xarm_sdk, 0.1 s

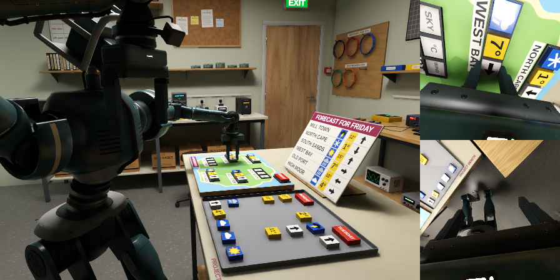R 358 -213 366, 0 0 -100, 0 -100 0, 110. L 213 680 41, 1 -1 -100, 84 54 0, 35. Base. Camera 648 -583 433, -40 89 -22, 92 40 -2
right.set_servo_cartesian([358.0, -213.5, 365.6, -180.0, 0.0, 0.0])
right.set_gripper_position(850)
left.set_servo_cartesian([213.2, 680.4, 40.9, 180.0, 0.8, 122.7])
left.set_gripper_position(270)
base.move(0.0, 0.0, 0.0)

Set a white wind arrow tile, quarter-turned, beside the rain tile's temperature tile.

left.set_servo_cartesian([213.0, 680.6, 40.9, 179.5, 0.8, 122.2])
left.set_gripper_position(385)
